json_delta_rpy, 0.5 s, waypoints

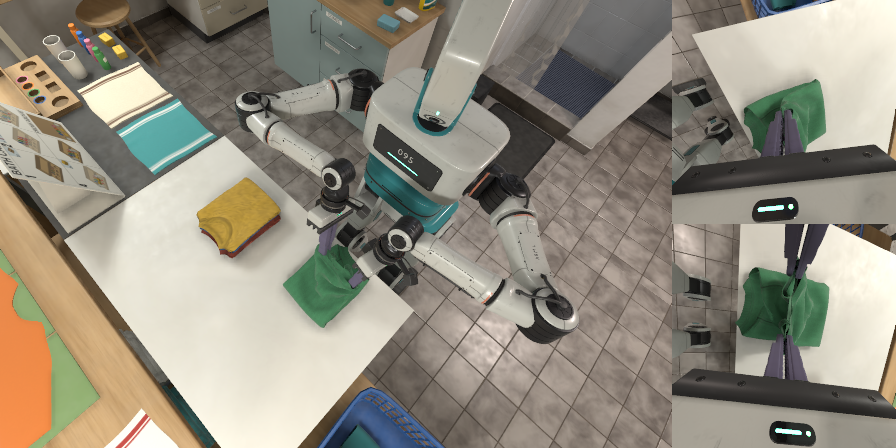R 406 -18 106, 30 18 -94, 95 -4 30, 4. L 412 107 107, 31 -12 -94, 94 -13 32, 4. Base. Camera 673 207 980, -35 -26 -90, -70 71 7

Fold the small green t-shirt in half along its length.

{"right": {"position": {"x": -31.0, "y": 2.1, "z": -36.2}, "rotation": {"roll": -0.2, "pitch": -1.4, "yaw": -0.1}, "grip": 0.01}, "left": {"position": {"x": -30.1, "y": 1.3, "z": -36.1}, "rotation": {"roll": 0.9, "pitch": -1.4, "yaw": -2.3}, "grip": 0.01}, "base": {"forward": -0.1, "left": 0.0, "turn_left": 0.0}}
